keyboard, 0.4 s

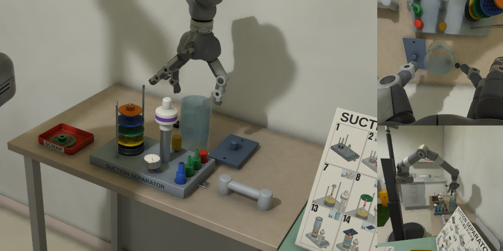R 59 605 1339, 0 100 0, -88 0 48, 103, tips 0 -65 176, 30 123 159, 0 62 178, -30 118 163. Base. Camera 782, 3 47 88, 100 -6 0

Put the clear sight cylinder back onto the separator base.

> f17
